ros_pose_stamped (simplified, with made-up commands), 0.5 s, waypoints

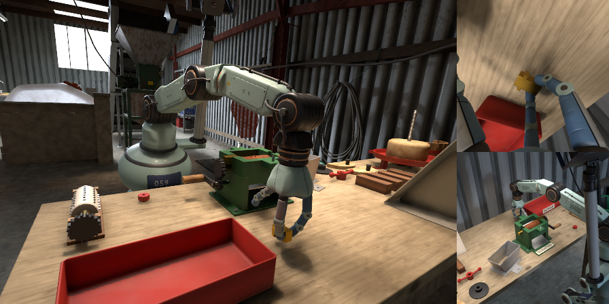R 662 97 43, 0 0 -100, 100 0 0, 79, tips 0 -111 127, 15 3 149, -15 3 149. Base. Camera 996 -246 314, -85 48 -22, 49 87 5
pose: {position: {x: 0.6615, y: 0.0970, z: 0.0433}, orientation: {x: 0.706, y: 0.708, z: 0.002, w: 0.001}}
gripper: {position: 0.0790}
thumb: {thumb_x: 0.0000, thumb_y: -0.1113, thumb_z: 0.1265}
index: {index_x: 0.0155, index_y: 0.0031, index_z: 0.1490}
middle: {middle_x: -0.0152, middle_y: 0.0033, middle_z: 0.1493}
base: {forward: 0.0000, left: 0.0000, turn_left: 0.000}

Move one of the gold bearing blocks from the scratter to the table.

pose: {position: {x: 0.6542, y: 0.0934, z: 0.0215}, orientation: {x: 0.709, y: 0.706, z: 0.005, w: 0.000}}
gripper: {position: 0.0640}
thumb: {thumb_x: 0.0000, thumb_y: -0.1118, thumb_z: 0.1262}
index: {index_x: -0.0019, index_y: 0.0002, index_z: 0.1421}
middle: {middle_x: 0.0026, middle_y: -0.0004, middle_z: 0.1411}
base: {forward: 0.0000, left: 0.0001, turn_left: 0.000}
